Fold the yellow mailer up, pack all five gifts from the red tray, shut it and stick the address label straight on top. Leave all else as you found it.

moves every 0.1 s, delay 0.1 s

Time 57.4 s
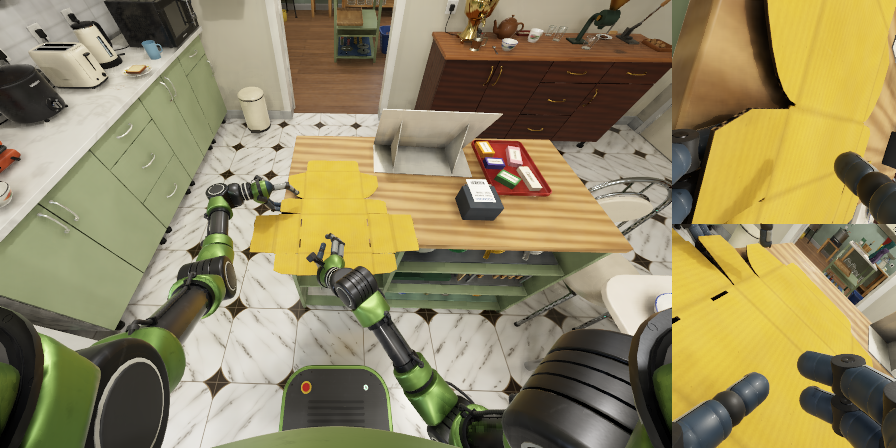C554 R488666353489535593570436532017t500483646i512516646m488516647e555658239 L451675405574563525559422520058t500538646i512463647m488463647e423634307 E500554

R511496536476519531500
R511493535476519532500
R511489535475518532500
R512485534475517533500
R514489536474515535500
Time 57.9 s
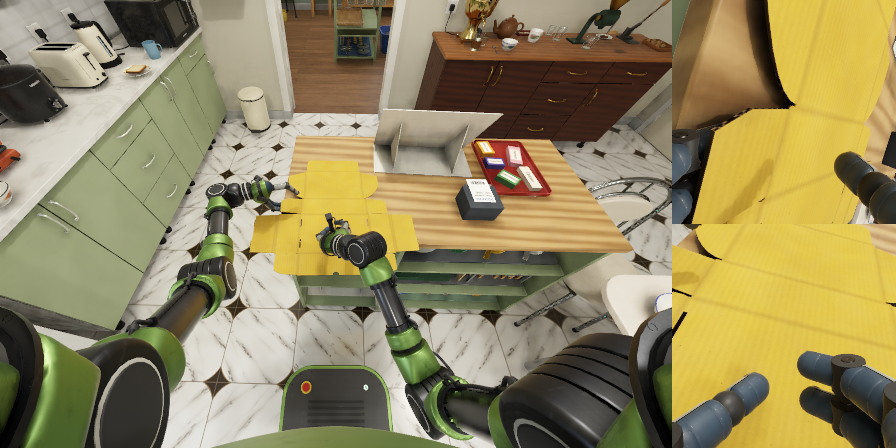C554 R492666368492562578596483523017t500483646i512516646m488516647e547658254 L451675405574563525559422520058t500538646i512463647m488463647e423634307 E500554

R516497535474514536500
R514509528479511530500 Lm500501500
R511520518486507520500 Lm500500499
R506530508493504511500 Lm500500499
R503534502 Lm500500499
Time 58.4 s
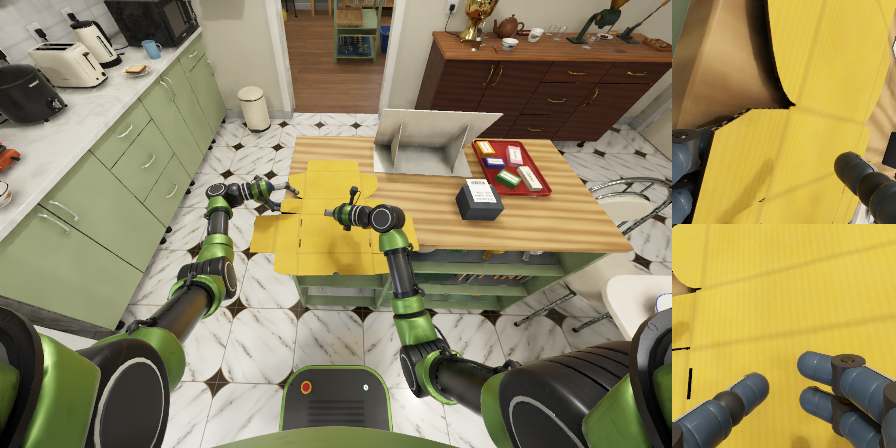C554 R496665379475576559596528505017t500483646i512516646m488516647e546656267 L451676405574563525559422520058t500538646i512463647m488463647e423634306 E500554

R502532499 Lm500500501
R501526499
R501520499
R500516499
R500514499
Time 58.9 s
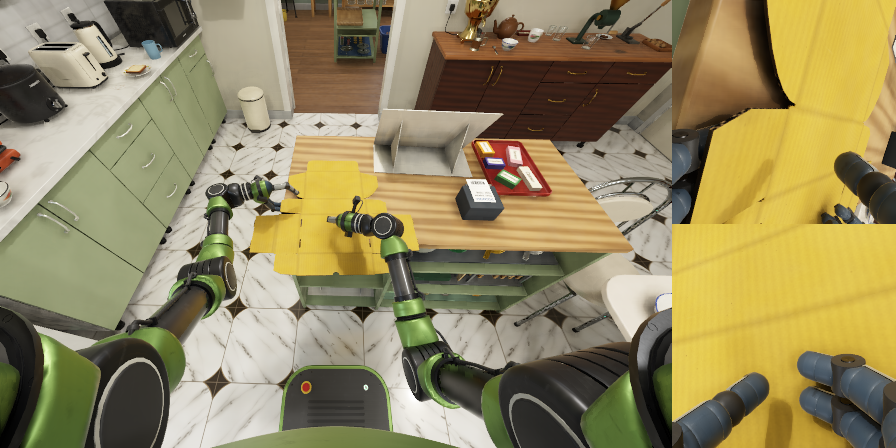C554 R497678381471577557594534501017t500483646i512516646m488516647e547657265 L451675405574563525559422520058t500538646i512463647m488462647e423634307 E500554

R500514499 Lm500502500
R500514499m500502501
R500515498m500504502 Lm500503499
R499515498m500507503
Rm500510504
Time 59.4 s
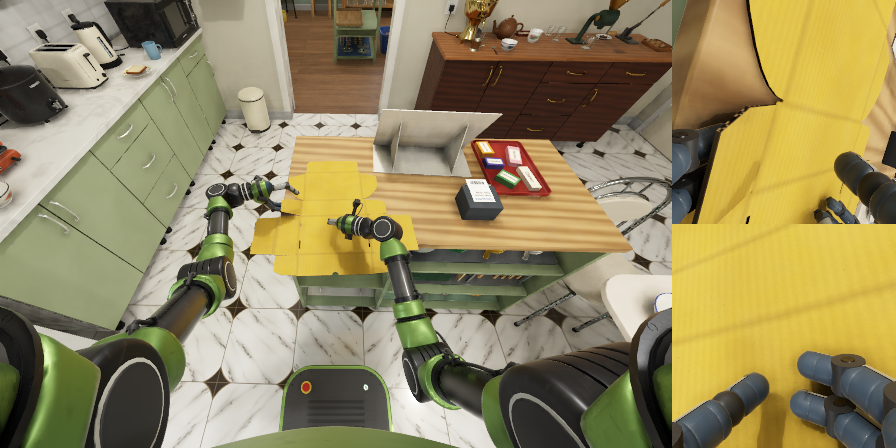C554 R498681382471576558594534501014t500483646i512516646m488510644e546657265 L451675406574563525560422520059t500538646i512463647m488461647e422634307 E500554

Rm500512506 Lm500503499
Rm500514507
Rm500516508
R496512497m500518508
Rm500520509 L500498500500500501500
